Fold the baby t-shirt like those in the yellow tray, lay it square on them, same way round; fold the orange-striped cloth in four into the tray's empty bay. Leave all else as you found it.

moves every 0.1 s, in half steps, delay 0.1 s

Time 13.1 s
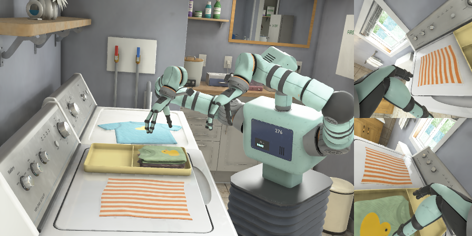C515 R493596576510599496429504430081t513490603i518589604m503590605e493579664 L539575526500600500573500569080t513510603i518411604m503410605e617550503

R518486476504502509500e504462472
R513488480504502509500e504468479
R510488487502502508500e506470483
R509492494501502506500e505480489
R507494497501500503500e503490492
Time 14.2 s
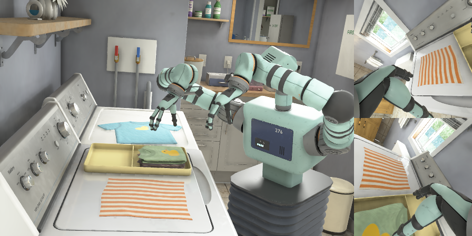C515 R497592569501600500427500431081t513490603i518589604m503590605e495567656 L539575526500600500573500569080t513510603i518411604m503410605e617550504

hold
R503500502
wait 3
R503490502501500503500e503490499 L503490502e507482507
R505472503e508470503 L505472503499500502500e518452516
R507454504499500502500e511454505 L507454504e521434523
R507446504e513448506 L507446504e519432523
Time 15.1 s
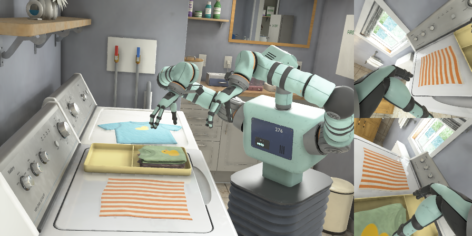C515 R497589570500600500427500431081t513490603i518589604m503590605e496564656 L539572526500600500573500569080t513510603i518411604m503410605e619545505

R503450502e512450503 L503450502e514438523
R498462499e511456502 L500462500e511450516
R499470497e508462503 L498470499e507458511
R501466498e509460501 L499468497e506456513
R500470500e506462501 L501470498e507458511
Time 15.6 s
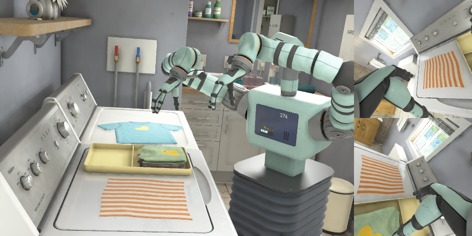C515 R497576570499600500427499431081t513490603i518589604m503590605e499550657 L539559527500600500573501569080t513510603i518411604m503410605e623529511

R500484500501500498500e504472500 L500484500500500500500e503466507
Le501484503
hold
hold
hold
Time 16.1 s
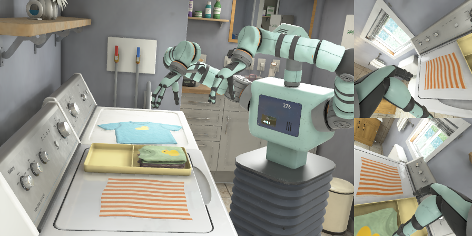C515 R497573570500600501427501431081t513490603i518589604m503590605e500544658 L539555526500600500573500569080t513510603i518411604m503410605e624522513

R503498502
B499498497
B496492486
L501500503 B491484471
B487475457
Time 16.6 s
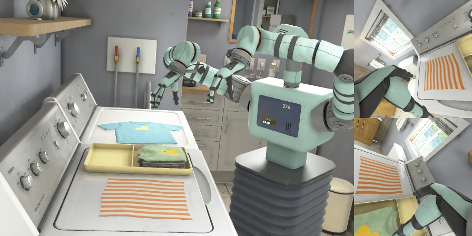C515 R496573572500600501426501433081t513490603i518589604m503590605e500544661 L537555528500600500574500567080t513510603i518411604m503410605e622522514

B483468445
B480464437
B479463434
B479463434
B481466438
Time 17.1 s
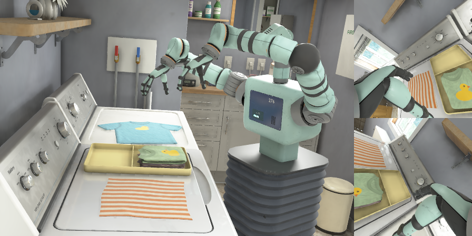C515 R484573622500600500413500450081t513490603i518589604m503590605e508544706 L515555570500600500587500550080t513510603i518411604m503410605e596521536

B484471447
B488477459
B492484473
B497493488
B500491493
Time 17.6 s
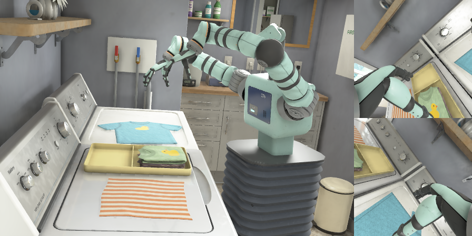C515 R484573663500600500406500466081t513490603i518589604m503590605e522544741 L504555607500600499594500534080t513510603i518411604m503410605e577522559

B502478486
B503463475
B503453467
B503446463
B503445463
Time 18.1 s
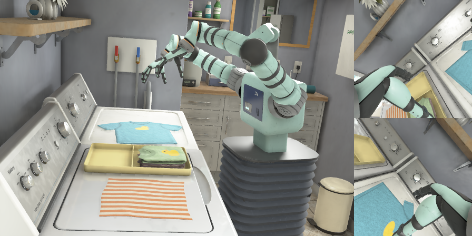C515 R479573686500600501404500474081t513490603i518589604m503590605e523544763 L495555627500600500596500526080t513510603i518411604m503410605e564522576

B503451466
B503460472
B502473481
B501488491
hold
